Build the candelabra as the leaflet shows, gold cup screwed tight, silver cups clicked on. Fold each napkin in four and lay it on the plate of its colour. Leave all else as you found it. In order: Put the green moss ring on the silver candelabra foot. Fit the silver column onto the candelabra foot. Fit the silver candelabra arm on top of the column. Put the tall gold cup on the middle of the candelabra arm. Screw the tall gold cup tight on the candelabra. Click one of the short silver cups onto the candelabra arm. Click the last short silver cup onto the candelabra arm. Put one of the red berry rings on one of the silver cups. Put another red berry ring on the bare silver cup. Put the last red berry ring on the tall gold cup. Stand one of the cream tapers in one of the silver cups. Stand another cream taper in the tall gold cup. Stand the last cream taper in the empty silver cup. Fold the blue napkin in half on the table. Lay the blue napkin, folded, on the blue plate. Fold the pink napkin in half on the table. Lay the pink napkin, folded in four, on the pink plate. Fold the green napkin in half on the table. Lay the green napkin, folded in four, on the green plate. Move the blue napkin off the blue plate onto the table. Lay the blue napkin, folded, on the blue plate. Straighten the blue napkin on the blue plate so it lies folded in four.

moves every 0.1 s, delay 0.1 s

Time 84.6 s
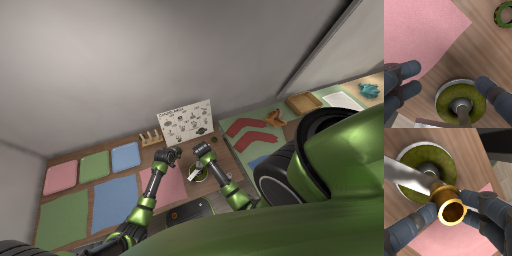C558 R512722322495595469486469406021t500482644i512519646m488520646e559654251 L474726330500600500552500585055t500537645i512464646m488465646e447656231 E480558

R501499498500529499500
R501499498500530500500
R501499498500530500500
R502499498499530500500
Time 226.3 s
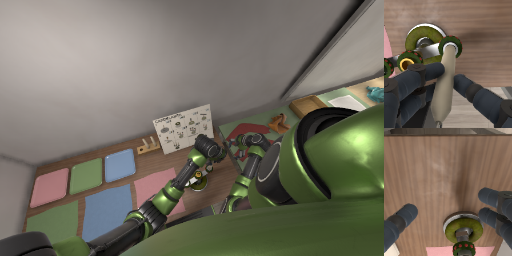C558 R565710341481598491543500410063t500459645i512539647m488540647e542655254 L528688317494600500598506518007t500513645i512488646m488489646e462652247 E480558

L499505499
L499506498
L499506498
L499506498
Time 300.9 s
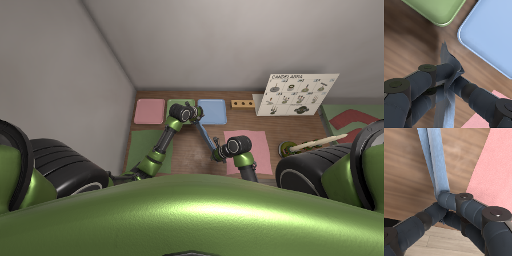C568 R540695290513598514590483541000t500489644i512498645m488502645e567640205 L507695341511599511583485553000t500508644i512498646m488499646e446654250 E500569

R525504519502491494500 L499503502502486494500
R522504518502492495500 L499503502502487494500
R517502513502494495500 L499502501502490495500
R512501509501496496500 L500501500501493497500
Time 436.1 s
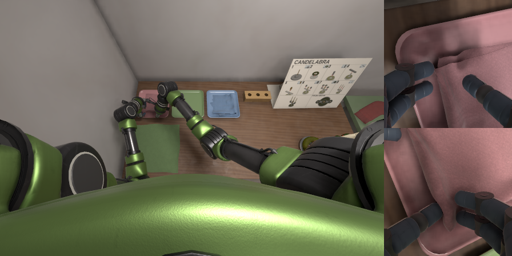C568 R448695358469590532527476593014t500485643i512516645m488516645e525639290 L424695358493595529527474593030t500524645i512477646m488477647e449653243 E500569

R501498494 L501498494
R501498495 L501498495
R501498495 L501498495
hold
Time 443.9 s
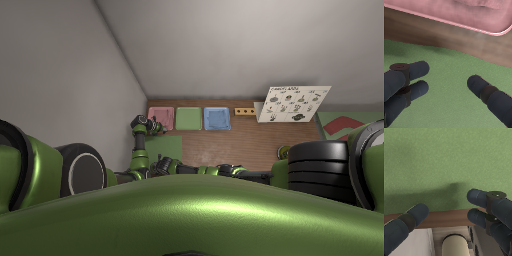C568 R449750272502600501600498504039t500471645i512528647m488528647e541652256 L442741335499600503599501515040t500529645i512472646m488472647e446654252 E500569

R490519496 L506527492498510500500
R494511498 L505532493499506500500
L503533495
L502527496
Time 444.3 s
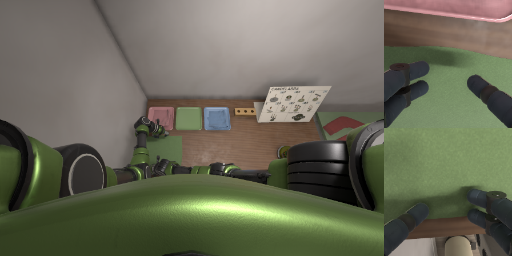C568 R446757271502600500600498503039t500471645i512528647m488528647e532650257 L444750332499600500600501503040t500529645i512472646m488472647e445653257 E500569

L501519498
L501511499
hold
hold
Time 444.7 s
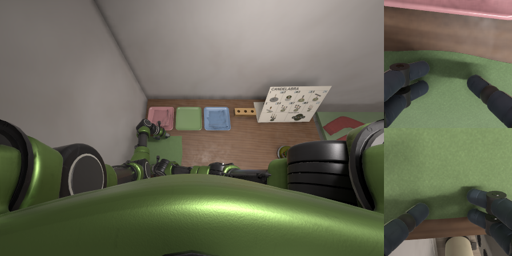C568 R446757271501600500600499503039t500471645i512528647m488528647e531650257 L444756332499600500600501503040t500529645i512472646m488472647e444653261 E500569

L501499499
hold
hold
L501500499
R501500499
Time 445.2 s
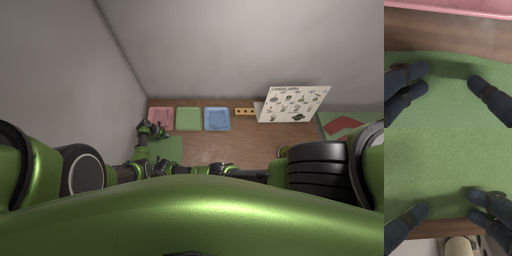C568 R446757271501600500600498503039t500471645i512528647m488528647e531650257 L444756332499600500600501503040t500529645i512472646m488472647e444653261 E500569

R501502499 L501502500
R501503499 L501503500
R501504499 L501504499
R501504500 L500504499
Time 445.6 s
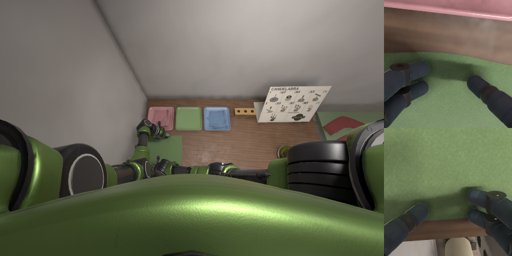C568 R446758271502600500600498503039t500471645i512528647m488528647e531650257 L444757332499600500600501503040t500529645i512472646m488472647e444653262 E500569

R501504500 L500503499
L501502499
R500501499 L501501499
hold
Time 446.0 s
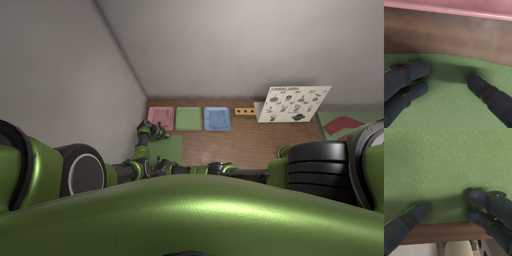C568 R446759271501600500600499503039t500471645i512528647m488528647e529649258 L444759332499600500600501503040t500529645i512472646m488472647e444653263 E500569

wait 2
Rt500504501i500495500m500495500 Lt500495500i500505500m500505500
hold
Rt500504500i500495500m500495500 Lm500505500
Rt500505500i500495500m500495500 Lt500496500i500505500m500505500
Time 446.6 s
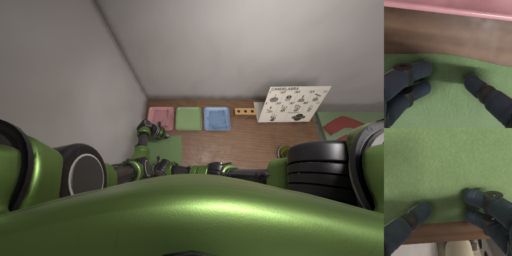C568 R446759271501600500600499503033t500474646i512524647m488524647e529649258 L444759332499600500600501503032t500525645i512476646m488476647e444653263 E500569

Rt500506500i500495500m500495500 Lt500496500i500505500m500505500
Ri500495500m500495500 Lt500496500m500505500
Rt500505500i500495500m500495500 Lt500496500i500505500m500505500
Rt500505500i500495500m500495500 Lt500496500i500505500m500505500
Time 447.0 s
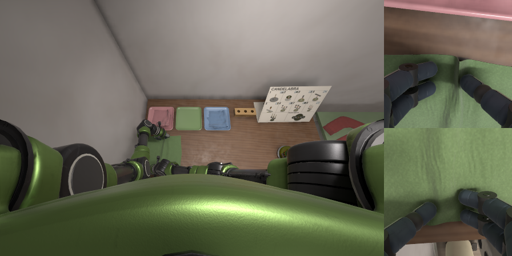C568 R446759271501600500600499503022t500480646i512519647m488519647e529649258 L444759332499600500600501503023t500521645i512481646m488481647e444653263 E500569

Rt500505500i500495500m500495500 Lt500496500m500505500
Rt500505500i500495500m500495500 Lt500496500i500505500m500505500
Rt500505500i500495500m500495500 Lt500496500i500505500m500505500
Rt500505500i500495500m500494500 Lt500496500i500505500m500505500
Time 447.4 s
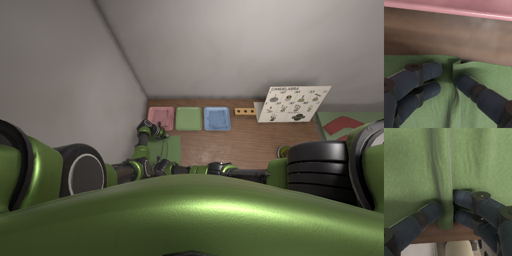C568 R446759271501600500600499503011t500485645i512513647m488514647e529649258 L444759332499600500600501503013t500516645i512486646m488486647e444653263 E500569

Rt500505500i500495500m500495500 Lt500496500i500505500m500506500
Rt500505500i500495500m500494500 Lt500496500i500505500m500506500
Rt500505500i500494500m500494500 Lt500496500i500505500m500506500
Rt500501499i500494499m500493499 Lt500496500i500505500m500506500
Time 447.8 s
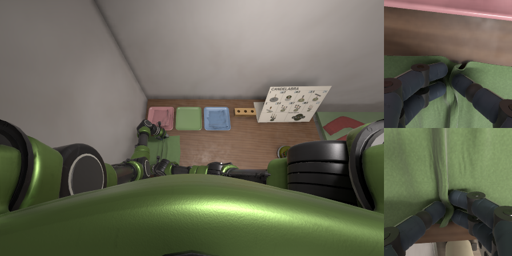C568 R446759271501600500600499503004t500489646i512509647m488510648e529649258 L444759332499600500600501503003t500512645i512492647m488492647e443653263 E500569

Rt500501499i500494499m500492499 Lt500495500i500505500m500506500
Ri500494500m500492499 Lt500495500i500505500m500506500
Ri500495500 Lt500499500i500506500m500505499
Rt500508497i500495498m500494497 Lt500486493i500511495m500512494
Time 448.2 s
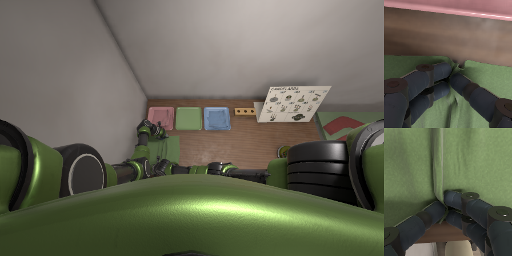C568 R446759271501600500600499503000t500488646i512504647m488503647e529649258 L444758332499600500600501503000t500511647i512495648m488495648e443653263 E500569

Rt500521489i500486492m500485491 Lt500474485i500520489m500522488
Rt500532481i500478486m500477485 Lt500465477i500526483m500528482
Rt500533479i500476485m500475484 Li500526484m500526484
Ri500477486
Rt500531480m500476485 Lt500467479
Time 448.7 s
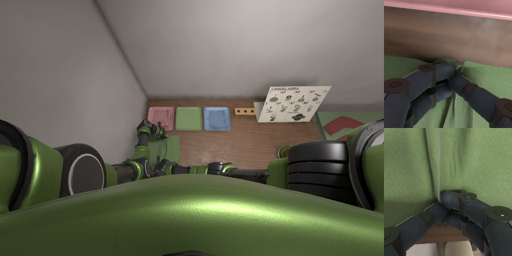C568 R446759271501600501600499503000t500491645i512501645m488502646e529649258 L444758332499600500600501503000t500509645i512497646m488499646e444653263 E500569

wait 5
R501499499 L501499500
R501497499 L501497500
R501494499 L501494500
R501490498 L501491500
R501487498 L501487500
R502485498 L501485499
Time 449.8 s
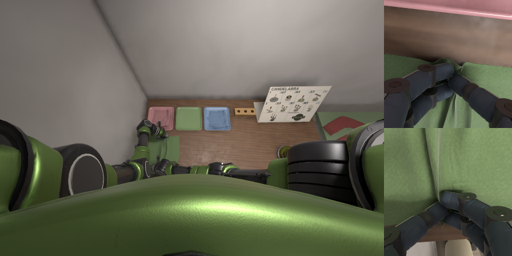C568 R446757271501600501600499503000t500491645i512501645m488502646e531650257 L444757332499600500600501503000t500509645i512497647m488499646e444653262 E500569

R502484498 L502483500
R501484498 L502483500
R502485499 L501484500
R501486499 L501486500
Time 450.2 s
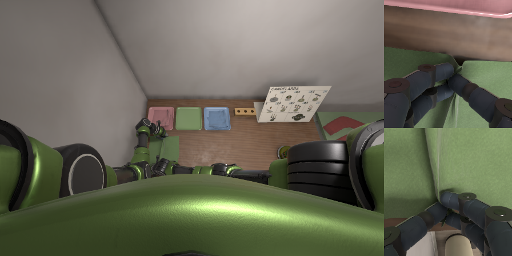C568 R446752271501600501600499503000t500491645i512501645m488502646e535651257 L444752332499600500600501503000t500509645i512497647m488499646e445653258 E500569

R501489499 L501489501
R501493499 L501492501
hold
R501498498
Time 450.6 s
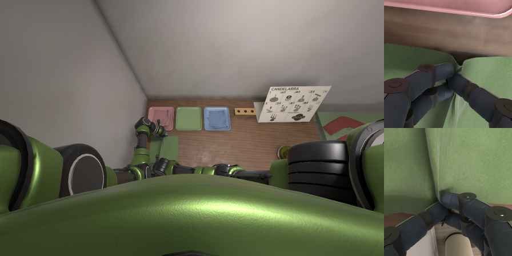C568 R446749271501600500600499503000t500491645i512501645m488502646e537651256 L444749332499600500600501503000t500509645i512497647m488499646e445653256 E500569

hold
hold
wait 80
R501497499500500501500 L501496500
R503494499500500502500 L503493500
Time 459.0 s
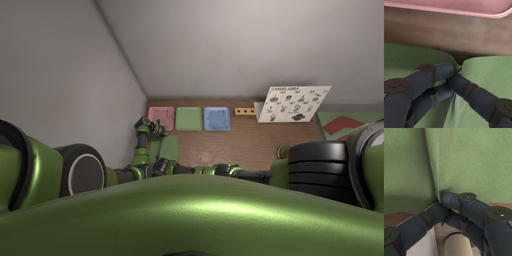C568 R446748271502600501600498503000t500491645i512501645m488502646e538652256 L444748332499600500600501503000t500509645i512497647m488499646e445653256 E500569

R505488499500500504500 L506487500500500501500
R508482498500500505500 L508481500500500502500
R511476498500500507500 L510475500
R512472498500500508500 L512471500501500502500
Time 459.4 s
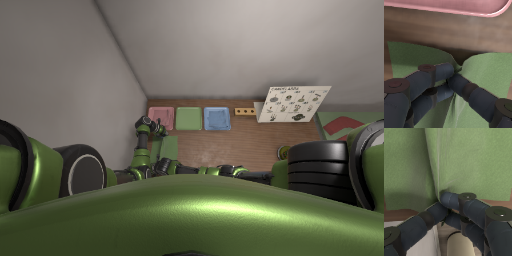C568 R448744271497600500600503503000t500491645i512501645m488502646e542652255 L446744332498600500600502503000t500509645i512497647m488499646e446653254 E500569

R514470499500500509500 L514470500501500502500
R514470499500500509500 L515469500501500503500
R516471499500500508500 L516470501500500504500
R518472499500500507500 L518471501500500505500
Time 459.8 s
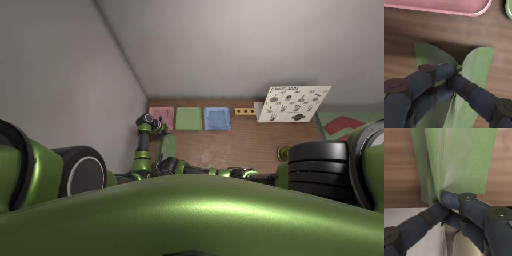C568 R452735271488599500599512503000t500492645i512501645m488502646e554654253 L450735332495600500600505503000t500509645i512497647m488499646e447654250 E500569

R519472499500500507500 L519471501500500506500
R521473500500500506500 L521472501501500506500
R523476499500500505500 L524475501501500507500
R526480499500500505500 L527479501500500508500
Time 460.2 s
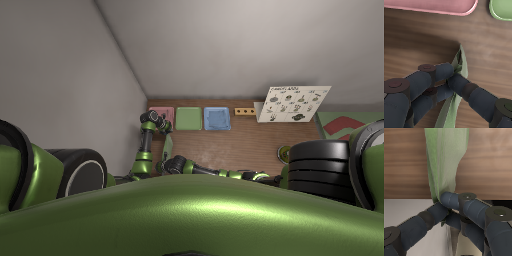C568 R458726272480598500598520503000t500492645i512501645m488502646e565653250 L456726332489599500599511503000t500509645i512497647m488499646e447654247 E500569

R529487499 L530485501500500508500
R531492499500500503500 L532491502501500508500
R530497499 L531495502501500508500
R527499499 L528498501501500507500
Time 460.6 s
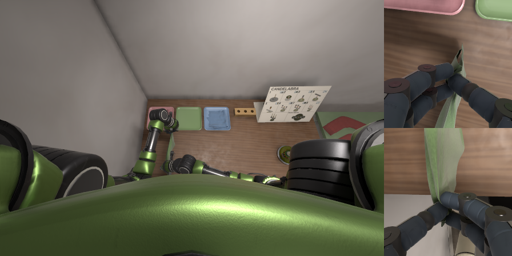C568 R467722272476597500597524503000t500492645i512501645m488502646e575652246 L465722333479598500598521502000t500509645i512497647m488499646e446654247 E500569

R521500499 L522499501500500505500
R514500499 L515499501500500503500
R508500499 L509499501501500502500
hold
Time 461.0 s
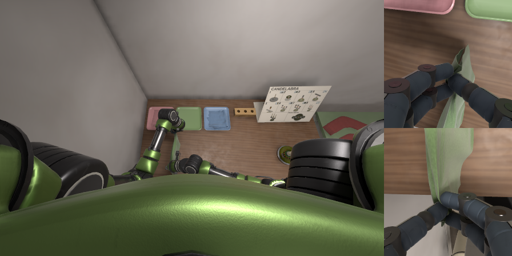C568 R473721272476597500597524503000t500492645i512501645m488502646e581650243 L471722333473596499596527502000t500509645i512497647m488499646e446654250 E500569

hold
hold
hold
hold
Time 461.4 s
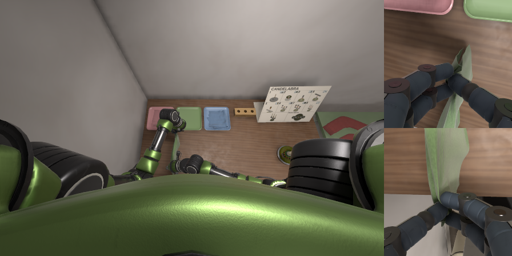C568 R474722272476597500597524503000t500492645i512501645m488502646e582650243 L472722333473596500596527502000t500509645i512497647m488499646e446654250 E500569

hold
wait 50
R501501499 L502500501
R504503499 L504502501
R509507499 L509505501
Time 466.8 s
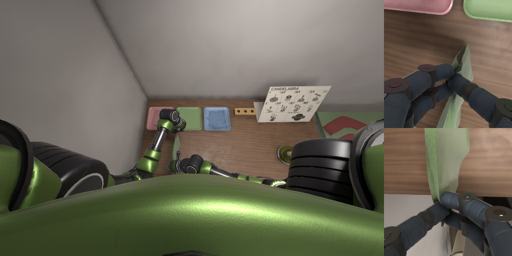C568 R474722272476597500597524503000t500492645i512501645m488502646e582650243 L472722333473596500596527502000t500509645i512497647m488499646e446654250 E500569

R514510499 L514508501
R518513499 L519511501
R522515499 L522513501
R524516499 L524514500t500468479
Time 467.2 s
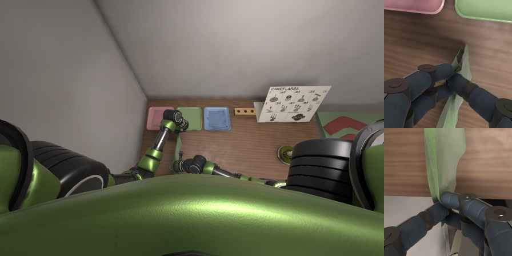C568 R478725273476597500597524503000t500492645i512501645m488502646e584649241 L477725333473596500596527502000t500509645i512497647m488499646e447654252 E500569

R525515499 L525514501
R526515498 L526513501
R526514498 L526513500
R526515498 L526513500
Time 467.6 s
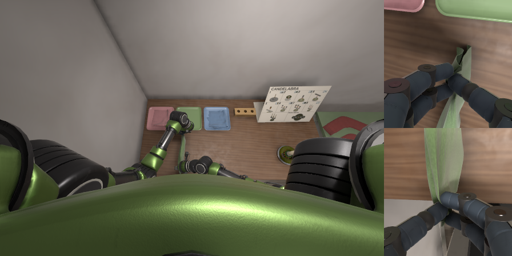C568 R486729273476597500597524503000t500492645i512501645m488502646e587647237 L484730334472596500596528502000t500509645i512497647m488500646e449653255 E500569

R525515498 L526514500
R524516499 L525515501
R524517499 L524516501
R524518499 L524516501
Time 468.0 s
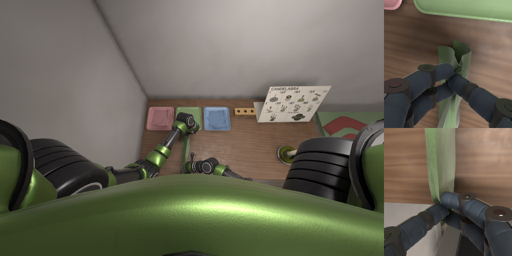C568 R494734273476597500597524503000t500492645i512501645m488502646e589645232 L493735334472596500596528502000t500509645i512497647m488500646e451653259 E500569

R524518498 L524516500
R524519498500500500500 L524516500
R523519498 L524517500
R523520498 L523517500
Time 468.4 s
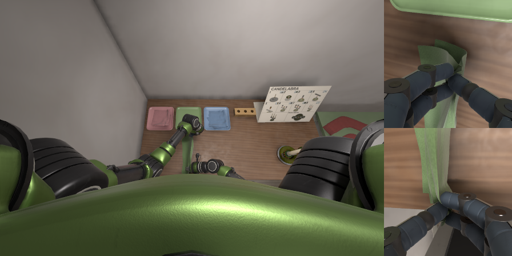C568 R502740273476597500597524503000t500492645i512501645m488502646e588644226 L500740334472596500596528502000t500509645i512497647m488500646e455652264 E500569

R522520499 L523518500
R522520499 L522518501
R522520499 L521519500
R521520498 L521519501
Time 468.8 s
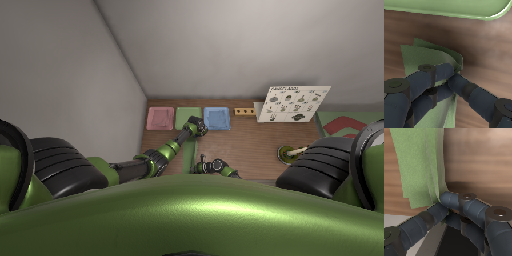C568 R509746273476597500597524503000t500492645i512501645m488502646e583644220 L507746334472596500596528502000t500509645i512497647m488500646e460650270 E500569

R521520498 L521519500
R519519498 L519517500
R517517498 L517515500
R513513498 L513511500
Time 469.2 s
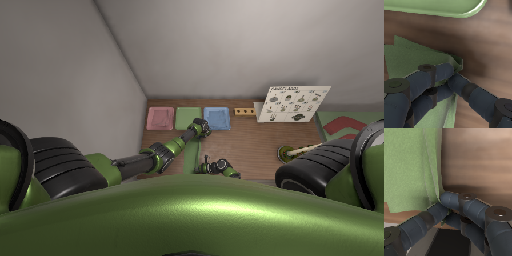C568 R516752273475597500597525503000t500492645i512501645m488502646e574645216 L514753334472596500596528502000t500509645i512497647m488500646e467647276 E500569

R509510498 L509508501
R505506498 L505504501
hold
hold
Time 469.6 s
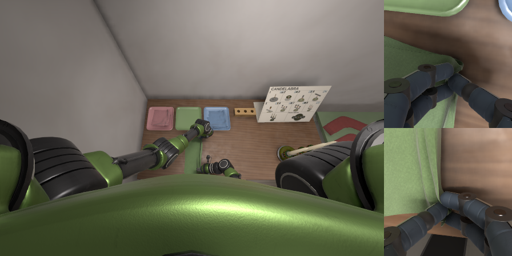C568 R519755273475597500597525503000t500492645i512501645m488502646e569645215 L517756334472596500596528502000t500509645i512497647m488500646e471645280 E500569

hold
hold
L500499500
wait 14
Rt500526483i500482489m500480488 Lt500472482i500521487m500520487
R501500498t500510493i500499496m500497495 L501499500t500489493i500504495m500502496
Rt500489500i500518501m500517500 Lt500511499i500484499m500484500
Rt500481501i500520501m500518500 Lt500519501i500478501m500478501
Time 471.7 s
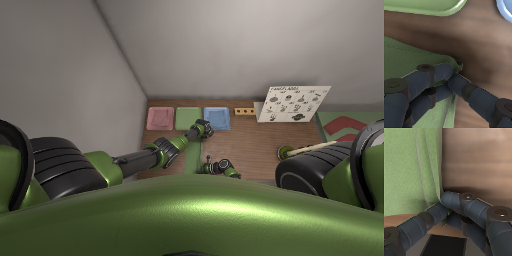C568 R519755273476597500597524503000t500492643i512503645m488504645e568645215 L517756334473596500596527502000t500508644i512495646m488498645e472645281 E500569

Rt500477503i500526502m500525502 Lt500523502i500476501m500474501
Rt500486502i500515501m500516501 Lt500514501i500486501m500483501
Rt500495501m500508501 Lt500505500m500492500
Ri500501500 Lt500499500i500499500m500499500
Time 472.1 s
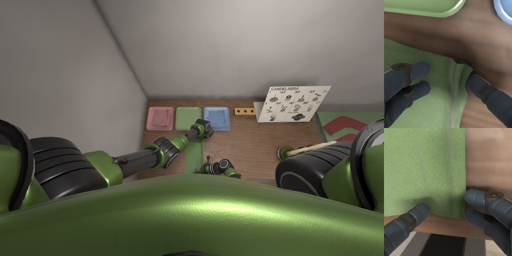C568 R519756273476597500597524503038t500471646i512527646m488526646e568645215 L518755334473596500596527502039t500529645i512473646m488473646e472644281 E500569

Rt500501500 Li500501500
R501500500 L501499499t500499500
R502499499 L502499499
R504499499 L504499500
R504499499 L504499500
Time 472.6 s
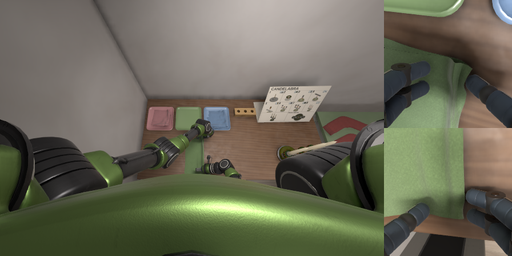C568 R520756273476597500597524503038t500472646i512527646m488527647e567645215 L518755334473596500596527502037t500528645i512474646m488473646e472644281 E500569

R504499499 L504498499
R504499499 L504498499
R505499499 L504498499
R504499499 L504498500
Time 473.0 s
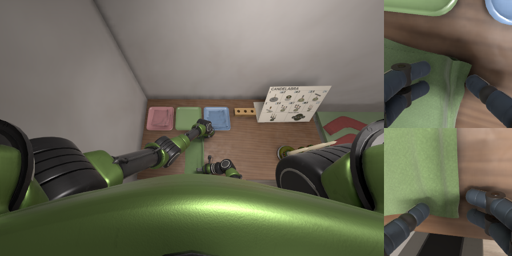C568 R521755273476597500597524503038t500472646i512527646m488527647e565645214 L520755334473596500596527502037t500528645i512474646m488473646e473644282 E500569

R504499500 L504499500
R503499500 L503499500
L502499499
R501499499 L501499499
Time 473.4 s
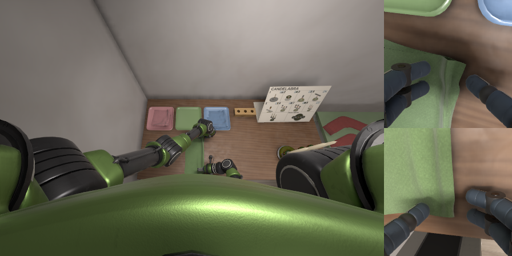C568 R523755273476597500597524503038t500472646i512527646m488527647e562645213 L521755335473596500596527502037t500528645i512474646m488473646e475643283 E500569

hold
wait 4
R499500500
R498500500 L498500499
hold
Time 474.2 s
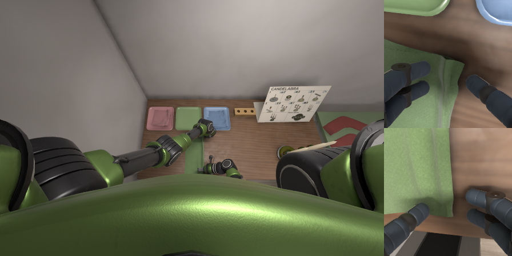C568 R523755273476597500597524503038t500472646i512527646m488527647e562645213 L521755335473596500596527502037t500528645i512474646m488473646e475643283 E500569

hold
hold
R500497499 L499497499
R500494499 L500493499
R500487499 L500487499
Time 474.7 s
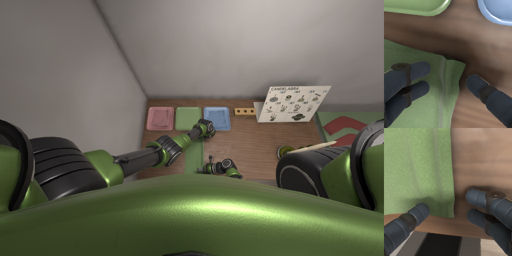C568 R523755273476597500597524503038t500472646i512527646m488527647e562645213 L521755334473596500596527502037t500528645i512474646m488473646e474643282 E500569

R500481499 L501480499
R501475499 L501474500
R501471499 L501471499
R501471499 L501470499
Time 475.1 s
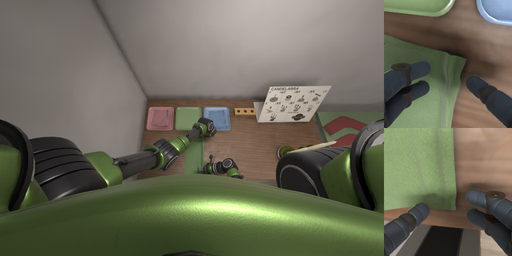C568 R523750273476597500597524503038t500472646i512527646m488527647e562643209 L521749335473596500596527502037t500528645i512474646m488473646e471646278 E500569

R501473499 L501473499
R501479499 L500479499
R501485499 L500485500
hold
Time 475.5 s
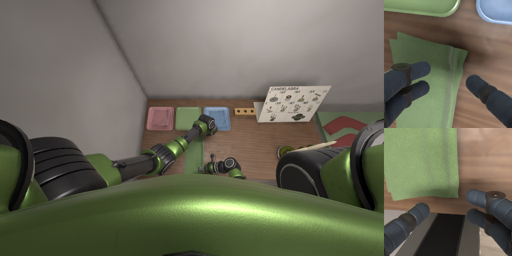C568 R524741273476597500597524503038t500472646i512527646m488527647e562640205 L522741335473596501596527503037t500528645i512474646m488473646e468648275 E500569

L500496499
R499499500
hold
hold
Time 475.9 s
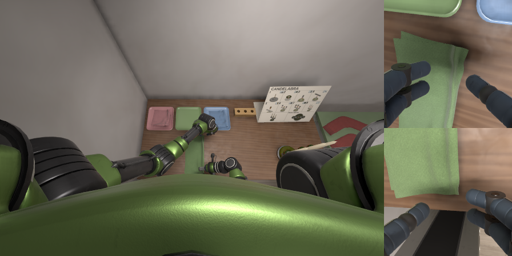C568 R524739273476597500597524503038t500472646i512527646m488527647e561640203 L522739335473596500596527503037t500528645i512474646m488473646e467648274 E500569

hold
B500497500
B500487500
B500474499
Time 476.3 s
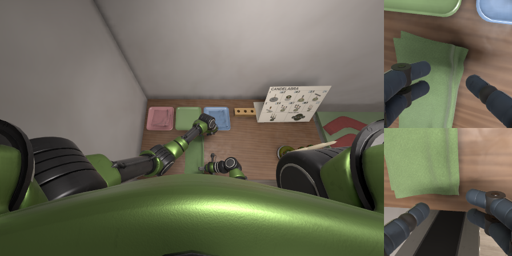C568 R524739273476597500597524503038t500472646i512527646m488527647e562640204 L522739335473596500596527503037t500528645i512474646m488473646e468648274 E500569

B501462499
B501453499
B501448499
B500448498
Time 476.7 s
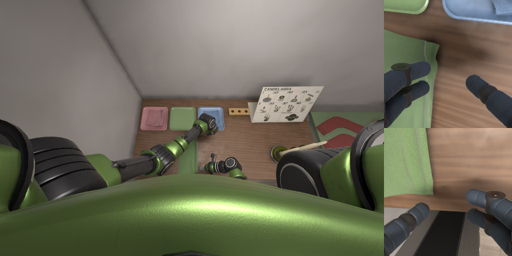C568 R525739273476597500597524503038t500472646i512527646m488527647e563640204 L524739335473596500596527502037t500528645i512474646m488473646e469648274 E500569

B500451498
B501458499
B501468499
B500481499
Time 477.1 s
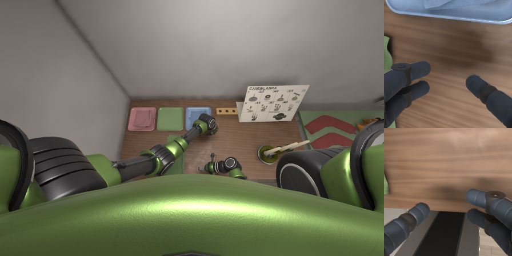C568 R523739273475597500597525503038t500472646i512527646m488527647e562640204 L521739335472596500596528503037t500528645i512474646m488473646e467648274 E500569

hold
hold
L494499498500499499500t500501500i500499500m500499500 B500500500
L492499497501497499500
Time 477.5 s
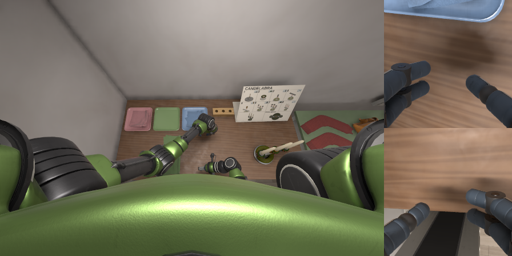C568 R523739273476597500597524503038t500472646i512527646m488527647e561640204 L521739334473596500596527503037t500528645i512474646m488473646e465648273 E500569

L488498495501493498500
L481498493502490497500
R499500500500499500500 L471498490502487496500
R495499502501497500500 L464498488502484496500
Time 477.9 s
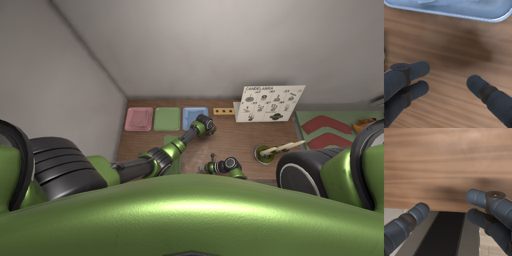C568 R524739273476597500597524503038t500472646i512527646m488527647e561640203 L518738333475597500596525509039t500528645i512473646m488473646e463650270 E500569

R491499504502493499500 L461498487502483495500
R488499507503490499500 L460497487502482495500
R485499509503486498500 L460497487503483495500
R484498511503484498500 L461497487503483495500
